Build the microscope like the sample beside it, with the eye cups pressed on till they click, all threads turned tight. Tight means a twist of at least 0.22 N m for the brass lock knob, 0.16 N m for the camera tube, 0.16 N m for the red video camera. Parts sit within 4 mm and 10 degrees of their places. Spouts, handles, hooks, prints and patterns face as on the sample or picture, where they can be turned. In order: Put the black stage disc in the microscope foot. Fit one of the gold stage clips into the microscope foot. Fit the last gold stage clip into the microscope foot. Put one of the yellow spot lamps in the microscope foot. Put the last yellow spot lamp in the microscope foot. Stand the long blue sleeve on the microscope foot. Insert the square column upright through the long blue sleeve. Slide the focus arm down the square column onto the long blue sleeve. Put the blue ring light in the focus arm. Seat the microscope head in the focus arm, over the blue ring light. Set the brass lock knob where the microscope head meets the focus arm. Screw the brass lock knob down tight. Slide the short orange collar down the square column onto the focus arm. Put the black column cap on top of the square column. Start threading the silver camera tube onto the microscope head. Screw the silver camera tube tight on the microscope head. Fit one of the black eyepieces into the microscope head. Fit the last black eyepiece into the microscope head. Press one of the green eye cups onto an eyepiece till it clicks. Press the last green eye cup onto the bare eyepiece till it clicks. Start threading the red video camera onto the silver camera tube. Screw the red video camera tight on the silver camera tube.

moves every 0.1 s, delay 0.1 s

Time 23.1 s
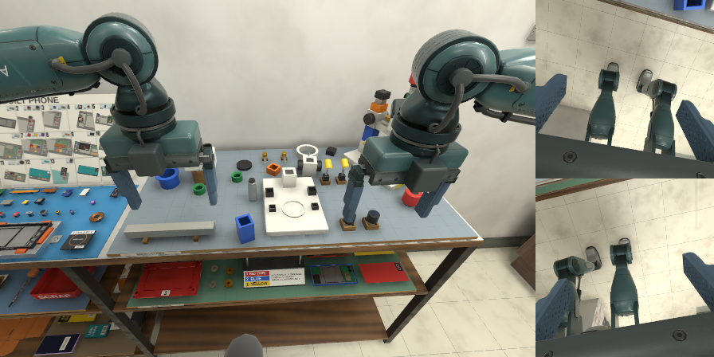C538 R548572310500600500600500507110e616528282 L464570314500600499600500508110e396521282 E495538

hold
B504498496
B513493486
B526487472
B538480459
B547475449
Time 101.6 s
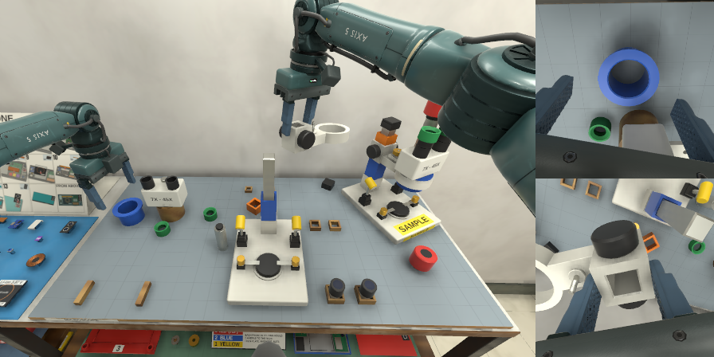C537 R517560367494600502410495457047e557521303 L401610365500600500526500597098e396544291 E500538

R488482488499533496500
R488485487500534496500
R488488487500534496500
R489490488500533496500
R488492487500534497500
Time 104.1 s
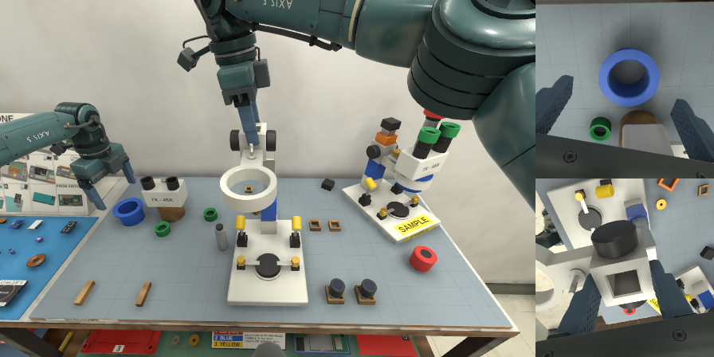C537 R497554346518598500503500600047e543511297 L401610365500600500526500597098e396544291 E500538

R518506518
R516508515
R509510507
R502511501
R500510500499500500500
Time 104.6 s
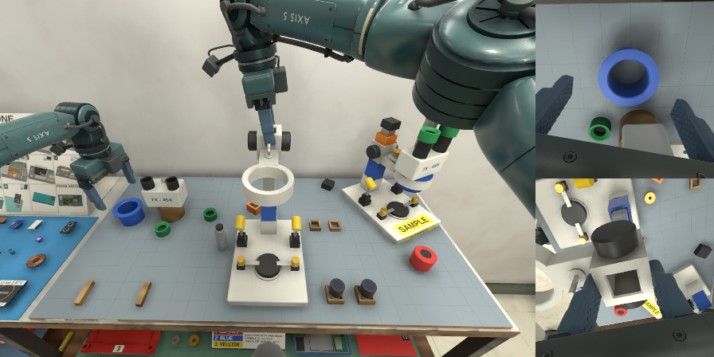C537 R503559352517599499503500600047e546514300 L401610365500600500526500597098e396544291 E500538

R500509500
R500511499
R500513499
R500514499
R500514499
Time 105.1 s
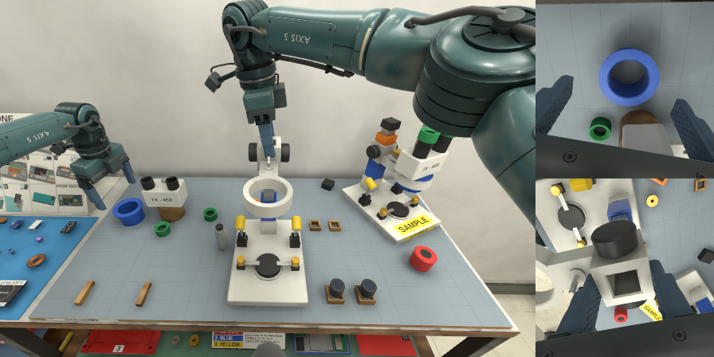C537 R503566352517599499503501600047e547517301 L401610365500600500526500597098e396544291 E500538

R500514499
R500513499
R500513499
R500513499
R500514499
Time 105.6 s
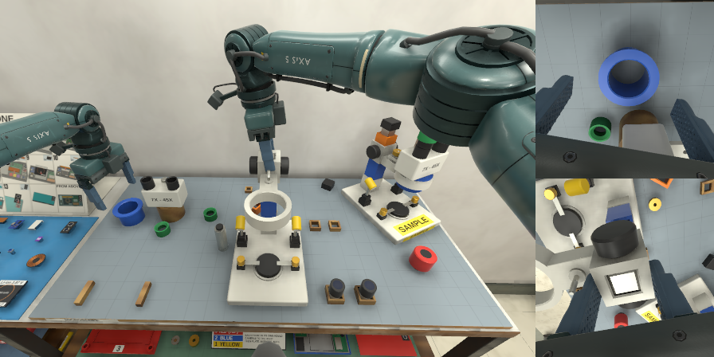C537 R503575352517599499503501600047e549520302 L401610365500600500526500597098e396544291 E500538

R500514499
R500513499
R500513499
R500513499
R500514499
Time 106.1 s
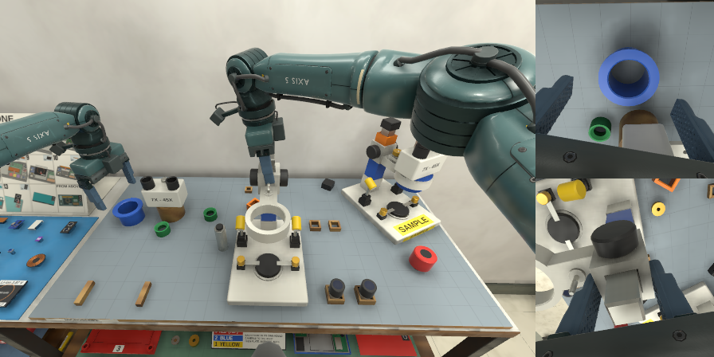C537 R503583352517598499503501600047e550524303 L401610365500600500526500597098e396544291 E500538

R500514499
R500512499
R500508499
R500505499
hold
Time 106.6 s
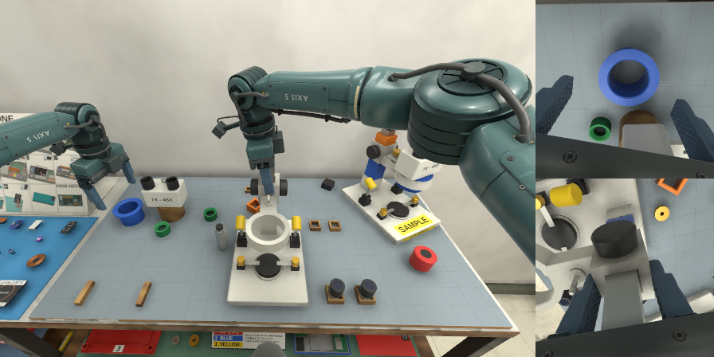C537 R503588352517598499503500600047e550526304 L401610365500600500526500597098e396544291 E500538

hold
R500499500
hold
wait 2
R500498500
hold
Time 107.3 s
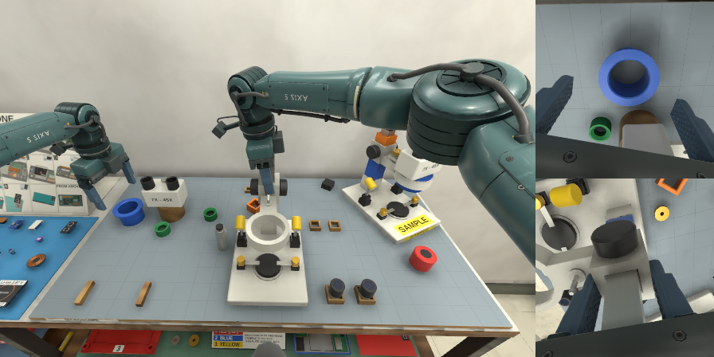C537 R503588352517598499503501600047e550526304 L401610365500600500526500597098e396544291 E500538

hold
hold
R500498499499500500510
R500500499500500500509
hold
hold
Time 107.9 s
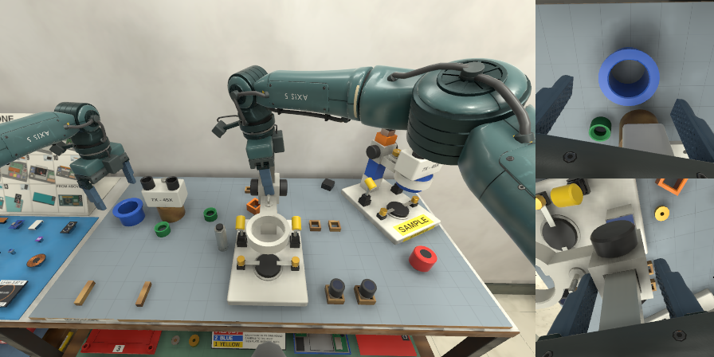C537 R503588352517599499503501600056e550526304 L401610365500600500526500597098e396544291 E500538

hold
hold
R500499500 L500501500
R499493500 L501506501
R498485499 L501512503
R498474499 L501518504
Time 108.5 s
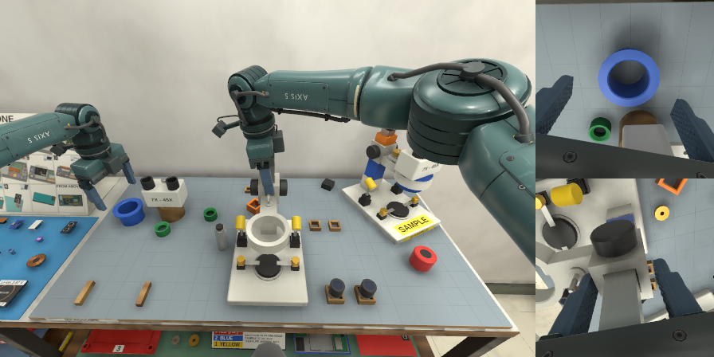C537 R503586352517599499503501600056e549525304 L401612365500600500526500597098e396546291 E500538

R500466498500498500490 L500522504
R505462494499494501500 L500523502
R513462489498489501500 L500520501
R526469481497482502500 L500514500
R536477474496475503500 L500509500
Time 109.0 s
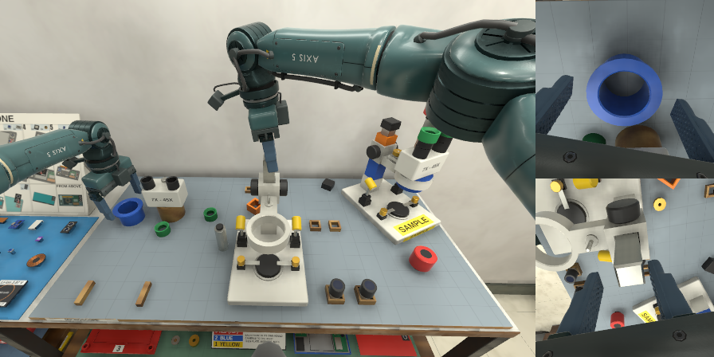C537 R507568349516599499491502600046e558515301 L401622366500600500526500597098e400551293 E500538

R542482470496472503500 L501504500
R544485469496471503500 L501501500500500500470
R544487469496470502500
R544486469496469502500
R544487469496470503500
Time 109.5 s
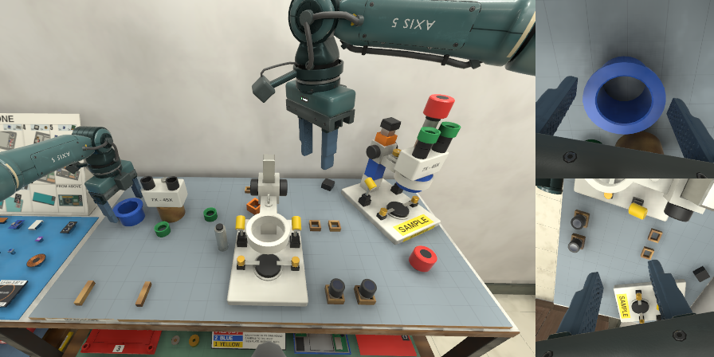C537 R529559333511599500442506581046e588511292 L401624366500600500526500597081e400552293 E500538

R544487469496470503500
R544486469497470503500
R544486469498470502500
R545488468498469502500
R544491469498468502500
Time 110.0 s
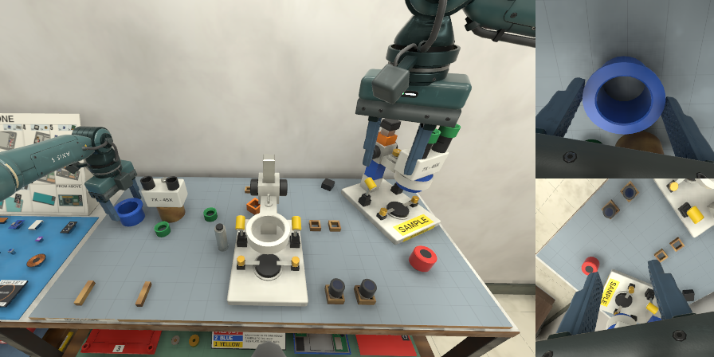C537 R552552316506600501408505539046e613516277 L401624366500600500526500597077e400552293 E500538

R542501470498467503500e536519462
R538514473498467503500
R527528481499472502500
R516535489499478501500
R507530495499486501500
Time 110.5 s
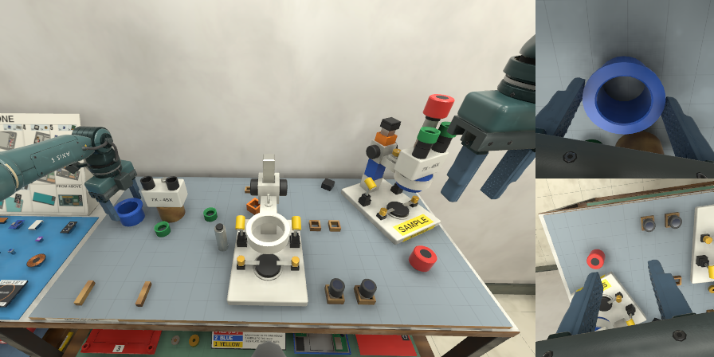C537 R570559303501600501401501484046e627528260 L401624366500600500526500597077e400552293 E500538

R503519498500493501500
R501509500500497500500
R500503500
hold
hold
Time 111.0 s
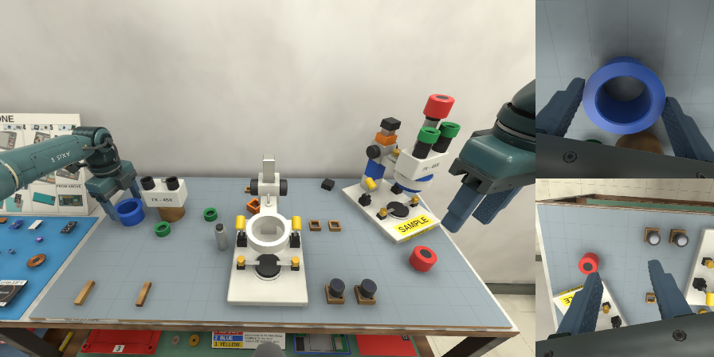C537 R571566302500600500403500474046e629530259 L401624366500600500526500597077e400551293 E500538

R500500500 L500491500500501500500
L500480500
L500468500500502500500
L500461499
L501456498500502500500
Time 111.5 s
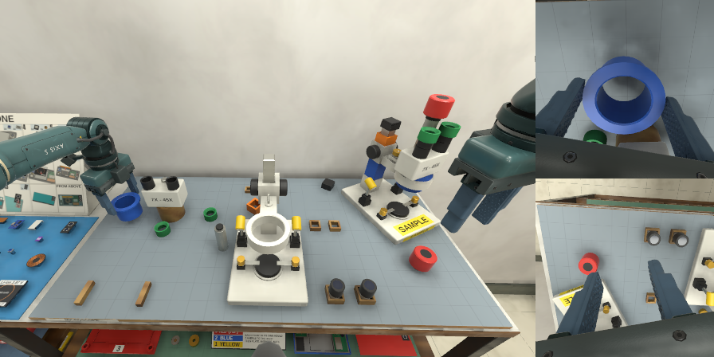C537 R571566302500600500403500474046e628530259 L401614366500600500528500596077e398546292 E500538

L502456497500503500500
L504455496500503499500
L506455496500503499500
L508455494500504500500
L510456492500505500500
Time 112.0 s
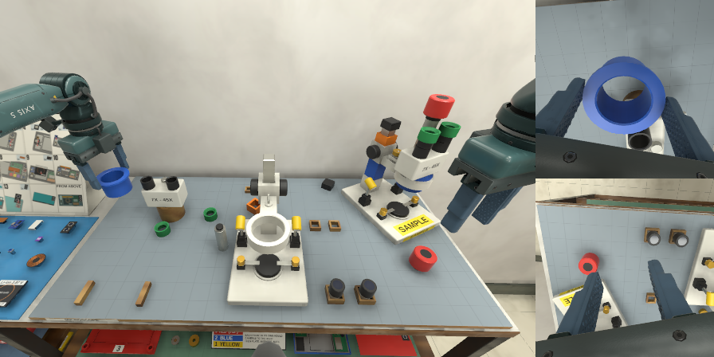C537 R571566302500600500403500474046e629530259 L403591365501600500533499594077e395535290 E500538

L513457488500505500500
L518458485500506500500
L525463480500508500500
L531470475500509500500e493483490
L537480471500510500500
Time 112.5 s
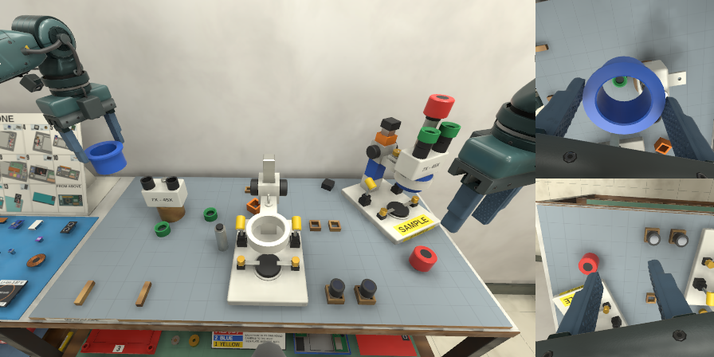C537 R571566302500600500403500474046e628530259 L413569357500600501544499590077e392527285 E500538

L540490468500511500500
L543500467499511500500
L545506468499511500500
L547508469500511500500
L548508471500512500500
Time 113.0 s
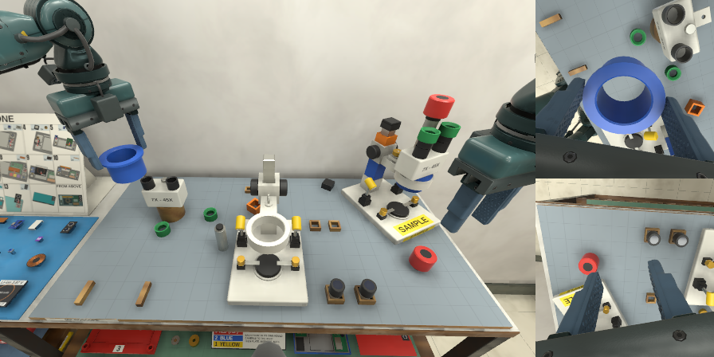C537 R571566302500600500403500474046e628530259 L435566340500600501561499579077e389525282 E500538

L550509474500513500500
L551509476500514500500e516496514
L552509480500514500500e521495517
L553508483500515500500e527495520
L554509488500516500500e532497522
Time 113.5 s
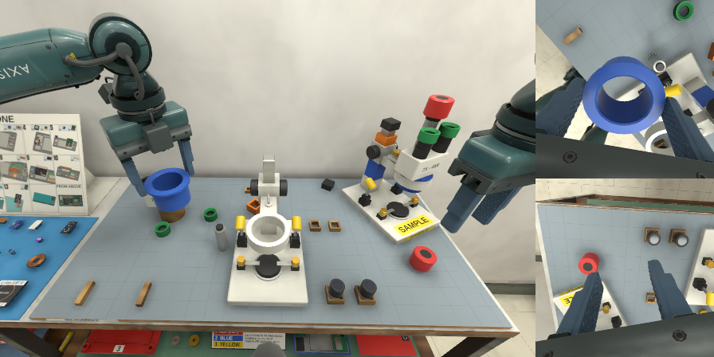C537 R571566302500600500403500474046e628531259 L461571327500600502578499562077e399524290 E500538

L554508491500516500500
L555508494500516500500
L555509495501516500500
L550509496501515500500
L542508496501513500500
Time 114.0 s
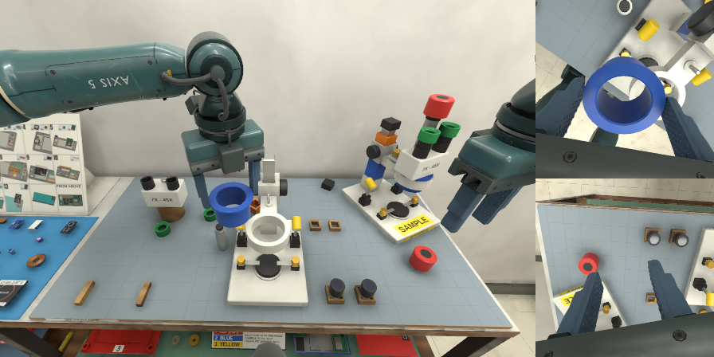C537 R571566302500600500403500474046e628530259 L490575323500600503593499536077e420524301 E500538

L529508497500509500500
L517508499500505500500
L507506500
L502502500500501500500
hold
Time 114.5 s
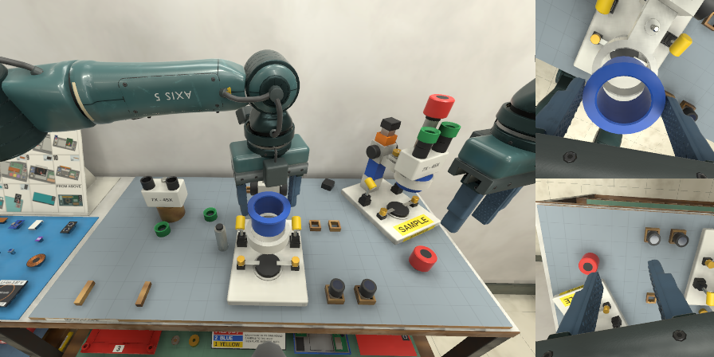C537 R571566302500600500403500474046e628530259 L502579322500600503597499525077e428525303 E500538

hold
L499505502
L498511504500500499500
L498512504
L499510502e498502500
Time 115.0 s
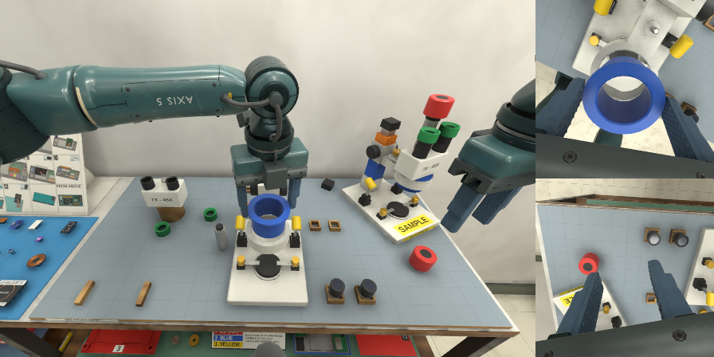C537 R571566302500600500403500474046e628530259 L501582323501600503597499525077e428527304 E500538

L500511500
L500511500
L500514500
L500514501
L500515500
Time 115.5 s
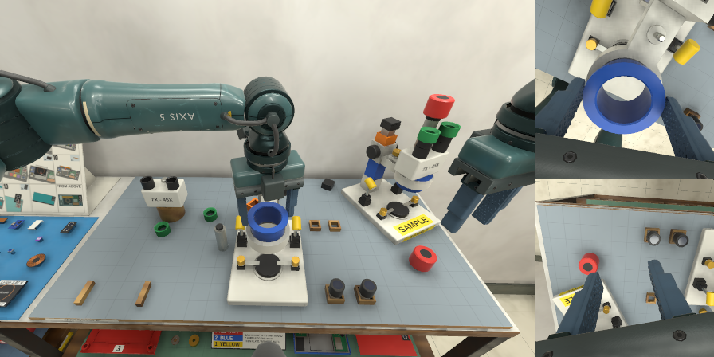C537 R571566302500600500403500474046e628530259 L501588323501600503597499524077e428530304 E500538

L500514500
L500511500
L500508501
L500505501
hold
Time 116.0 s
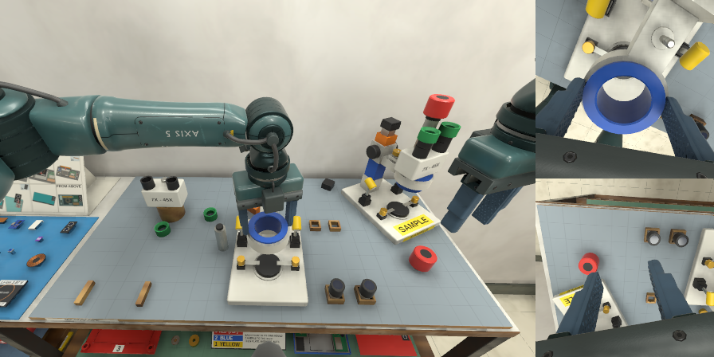C537 R571566302500600500403500474046e628530259 L501594324500600503597499524077e428532305 E500538

hold
L500502501
L500501501500500500510
L500501500500500500509
L500501500
hold
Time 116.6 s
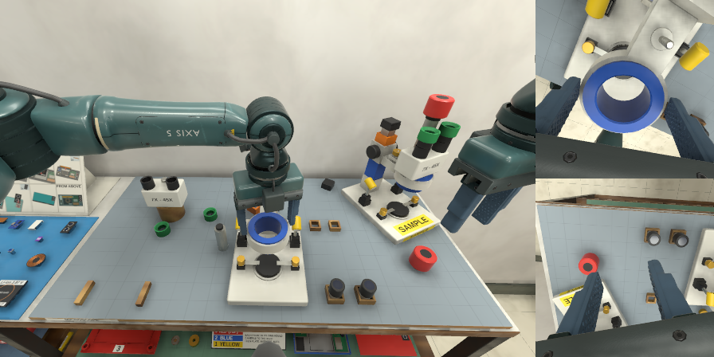C537 R571566302500600500403500474046e628530259 L501593323500600502597499525086e428532305 E500538

hold
hold
L499492500
L499481500500500500492
L496469502501498499500
L491465505500495499500
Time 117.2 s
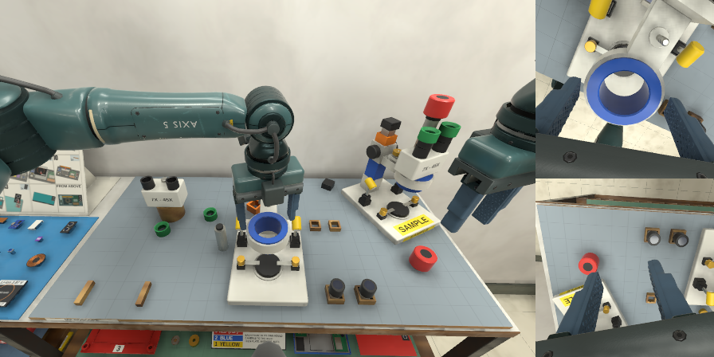C537 R571566302500600500403500474046e628530259 L500586324501600503597499526078e427529304 E500538

L480473512500489500500
L470484519499484500500
L464496523499482499500
L463503524500481499500
L463507524500480500500e480502493
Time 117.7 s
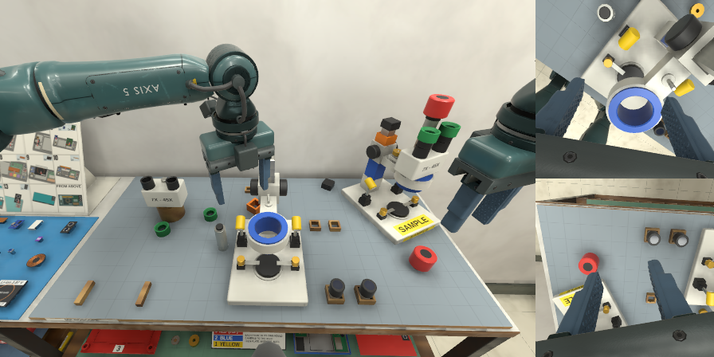C537 R571566302500600500403500474046e629530259 L485579334501600502586498551078e417527300 E500538

L464507524500481500500
L464507525500481500500
L463507524499481499500
L463507524499480499500
L463507524500480500500
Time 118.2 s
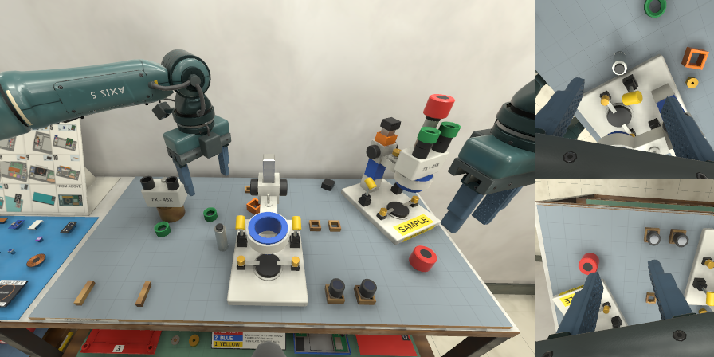C537 R571566302500600500403500474046e628530259 L466583347501600501562498578078e408529297 E500538

L464507524500481500500
L463507524500481500500
L463507524500481500500
L463507524500481500500
L464507524500481500500
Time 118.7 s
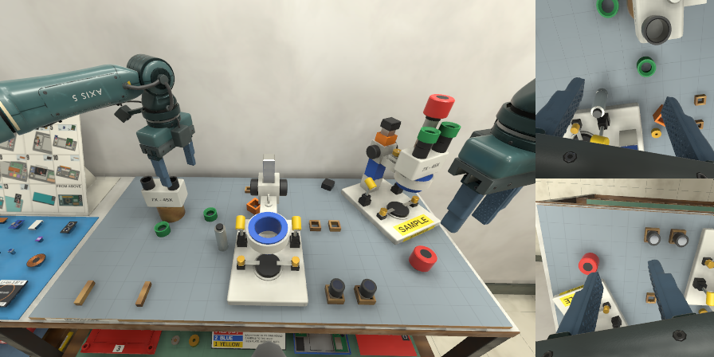C537 R571566302500600500403500474046e628530259 L446587359501600501531499595078e405532296 E500538

L465507524500481500500
L467507523500483500500
L471508519500485500500
L481510513500490500500
L489510508501494501500
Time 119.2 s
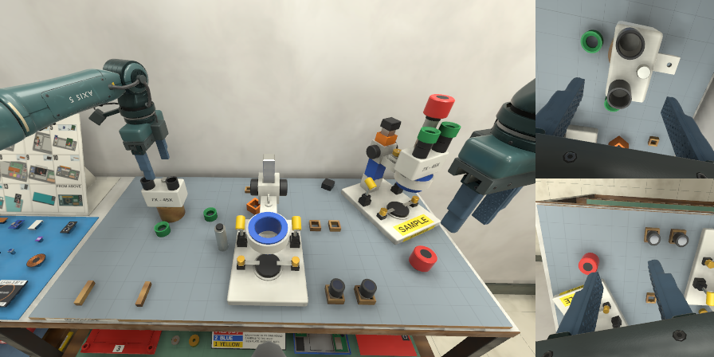C537 R571566302500600500403500474046e629530259 L430591370501600500502500600078e408536298 E500538

L495507504
hold
L501500500500500500500
hold
L501501500
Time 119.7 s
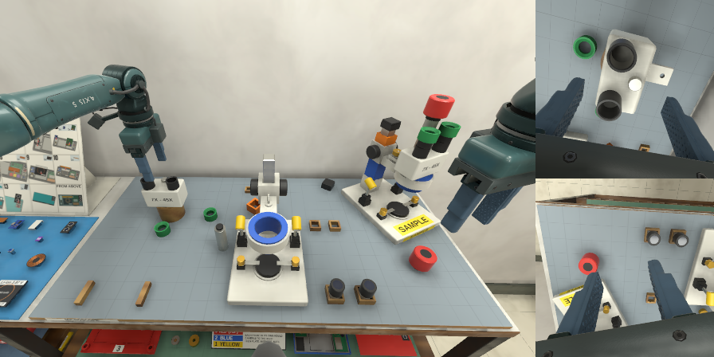C537 R571566302500600500403500474046e628530259 L429593371500600500500500600078e408537298 E500538

L501507500
L501514500499501500500
L502521499
L502526499499501500500
L501527500
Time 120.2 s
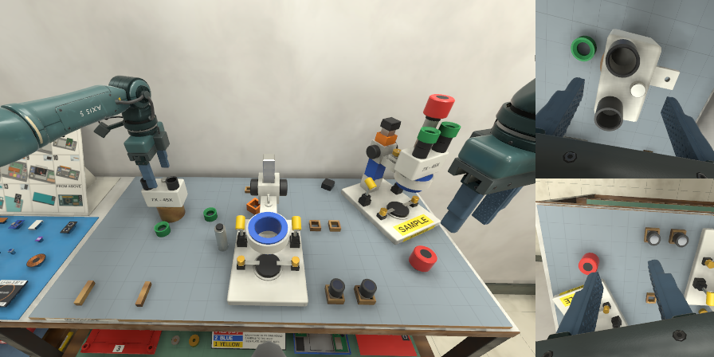C537 R571566302500600500403500474046e628530259 L430601371500600499501501600078e409540299 E500538

L501526500
L500523500
L500521500
L500516500
L500511500
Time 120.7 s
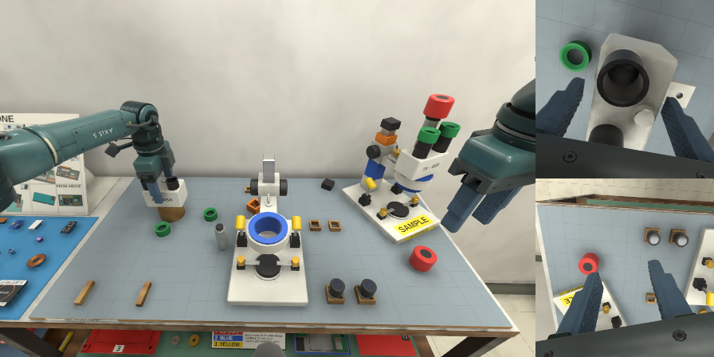C537 R571566302500600500403500474046e628530259 L430613370500600499501501600078e410546300 E500538

L500505500
hold
hold
L500500500500500499470
hold
hold
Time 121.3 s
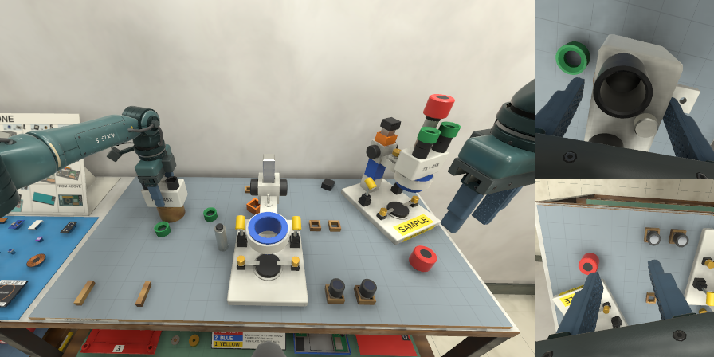C537 R571566302500600500403500474046e628530259 L430615370501600499501501600070e410547299 E500538

hold
hold
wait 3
L500492500
L500484500
Re500500500 L500475500500500500500e500484500
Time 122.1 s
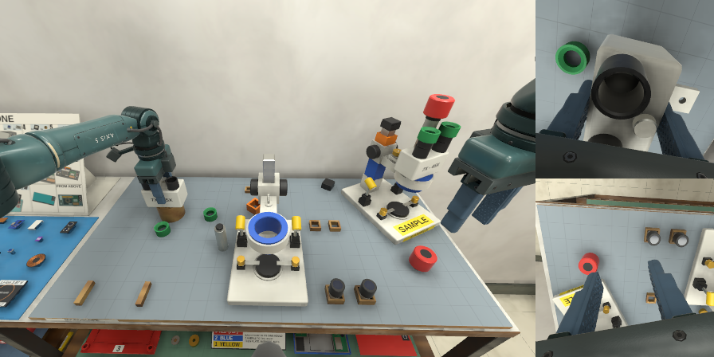C538 R571566302500600500403500474046e629530258 L430614370501600499501501600058e410546299 E500538

L501472500
L501470500
L501471499
L504470494
L511471487
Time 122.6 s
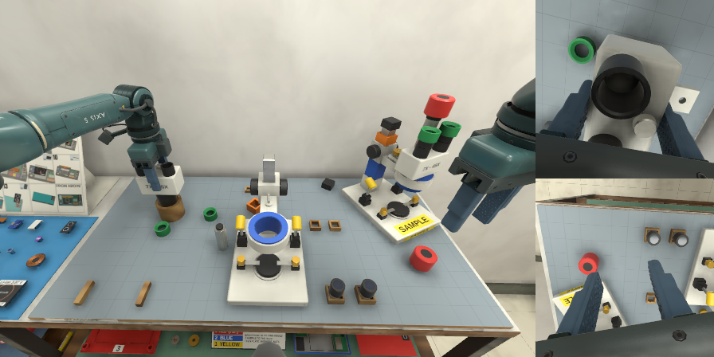C538 R571566302500600500403500474046e629530258 L430600370501600499501501600058e408538298 E500538

L522473476
L530477465
L535479459
L536479460501500500500
L537479461
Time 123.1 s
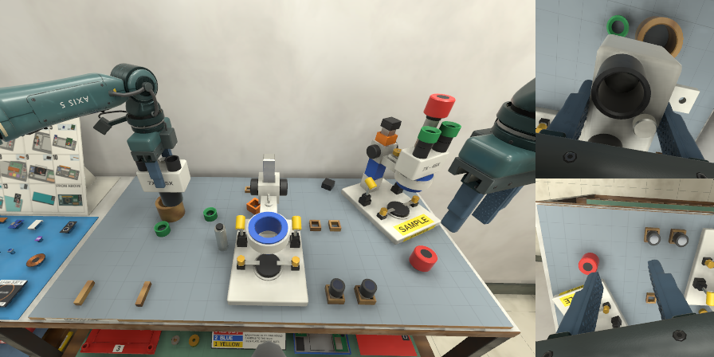C537 R571566302500600500403500474046e629530258 L444589355501600499502501600058e400531293 E500538

L538478462
L539478464
L541477465
L543476468501500499500
L544475472e519482507
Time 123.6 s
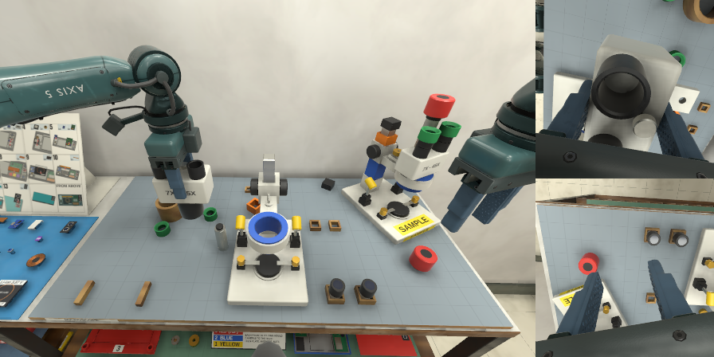C537 R571566302500600500403500474046e628530258 L464578335500600500502500600058e403525293 E500538

L546473476501500500500e526480509
L547473480e532480510
L549473486501500500500e537482510
L550476490e540483509
L545488491501500499500e537489508
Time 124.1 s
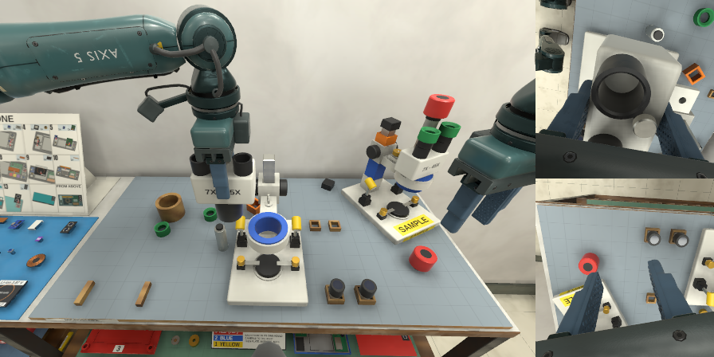C537 R571566302500600500403500474046e629530258 L489565325501600502501498600058e421515298 E500538

L537502493e530497507
L522511496e518503506
L509512499e507505504
L501507500e500503501
hold
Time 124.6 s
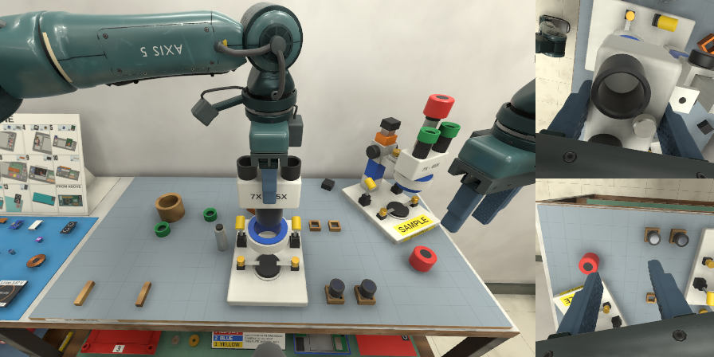C537 R571566302500600500403500474046e628530258 L502569322501600502501498600058e429517301 E500538

hold
hold
L498503500
L498508499
L498510499
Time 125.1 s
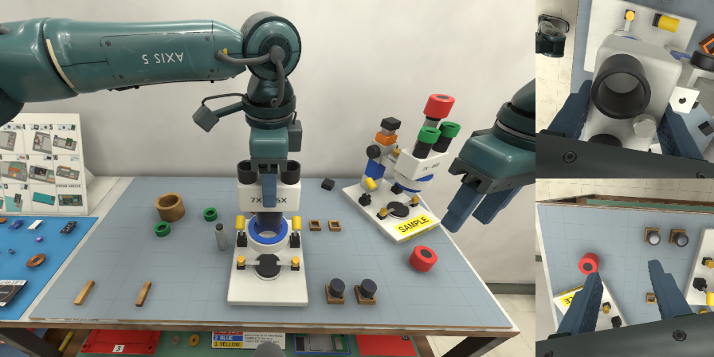C537 R571566302500600500403500474046e628530258 L502571322501600503501497600058e428517301 E500538

L499507500
L500507500
L500507500
L500508500
L500510500
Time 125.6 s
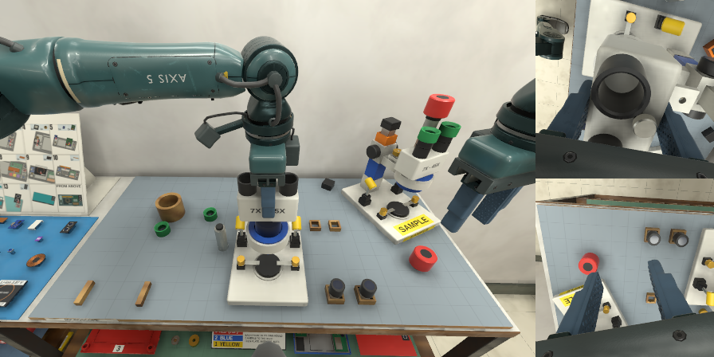C537 R571566302500600500403500474046e628530258 L502576322501600503501497600058e428520302 E500538

L500511500
L499510500
L499507500
L500504500
L500501500
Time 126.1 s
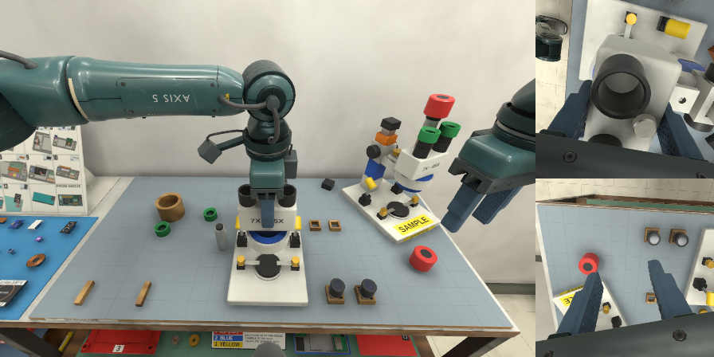C537 R571566302500600500403500474046e628530258 L501582323502600502501498600058e428523302 E500538

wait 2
L500497499
L500498499500499501500
L500500500
L500503500500500500500
L500506500
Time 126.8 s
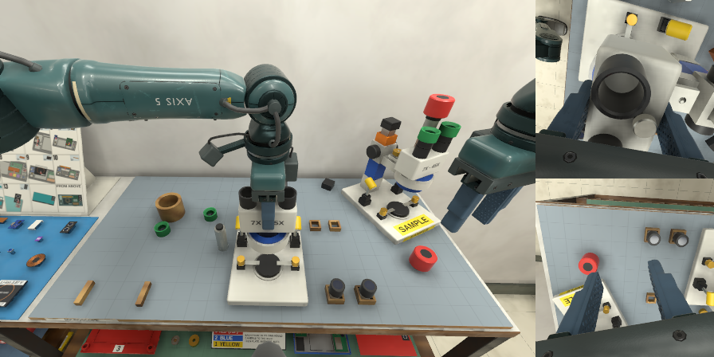C537 R571566302500600500403500474046e628530258 L501583323501600502501498600058e428523303 E500538

L500506499
L500505500
L500504500
hold
hold
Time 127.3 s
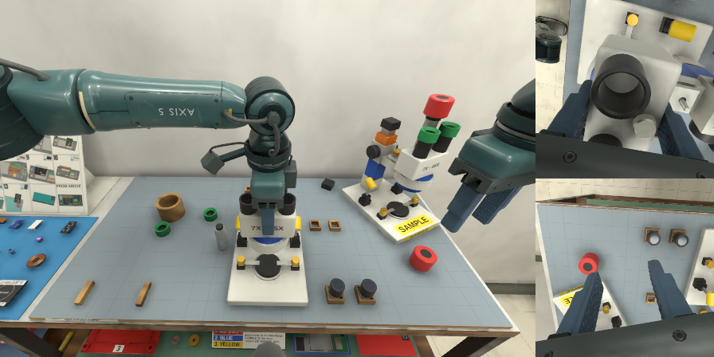C537 R571566302500600500403500474046e628530259 L501587323501600502501498600058e428525303 E500538

hold
L500498500
hold
hold
hold
L500497500
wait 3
L500500500500500500510
L500500500500500500508
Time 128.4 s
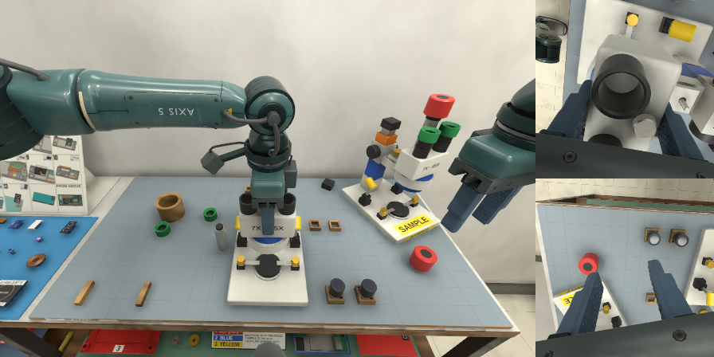C537 R571566302500600500403500474046e628530258 L501586323501600502501498600059e428525303 E500538

hold
hold
hold
hold
hold
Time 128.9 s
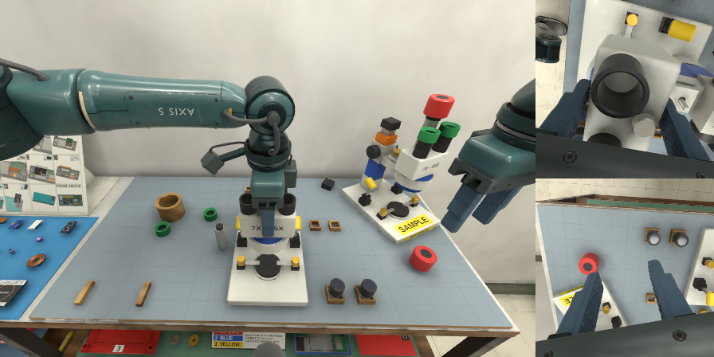C537 R571566302500600500403500474046e628530259 L501586323501600502501498600066e428525303 E500538

hold
L500493500
L500485499
L500474499
L500467499
L500463499
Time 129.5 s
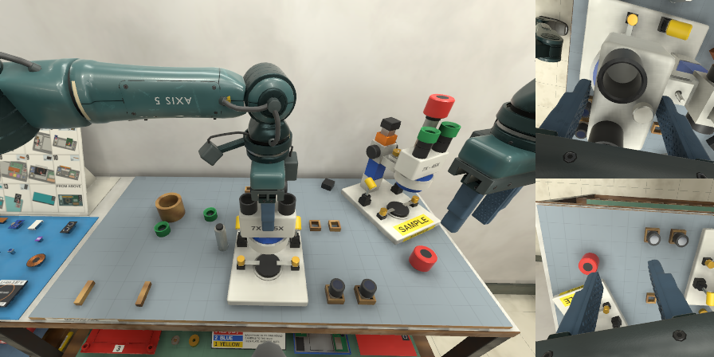C537 R571566302500600500403500474046e628530259 L501579322501600502501498600066e428520302 E500538

L499464499500499500481
L495463498500495500500
L489465496500489500500
L481479494500479499500
L474496492500471499500
